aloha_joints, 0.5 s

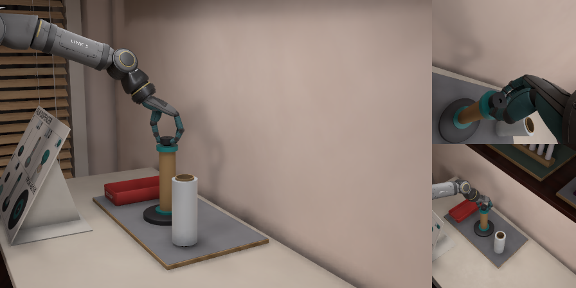R joints -15 42 -20 70 -13 39 45, 652 -22 983, 0 0 -100, 84 -54 0, 26, tips 18 20 104, 19 61 105, 2 55 103. Torso joints 553. Base. Camera 149 -1105 1241, 50 84 -22, 86 -51 1
[-0.268, 0.737, -0.347, 1.228, -0.226, 0.688, 0.780, 0.32, 0.018, 0.020, 0.104, 0.019, 0.061, 0.105, 0.002, 0.055, 0.103, 0.553, 0.000, 0.000, 0.000]

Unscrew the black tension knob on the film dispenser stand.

[0.417, 0.825, 0.468, 1.109, 0.059, 0.736, -0.696, 0.14, 0.014, 0.047, 0.094, 0.017, 0.039, 0.098, 0.004, 0.051, 0.102, 0.553, 0.000, 0.000, 0.000]
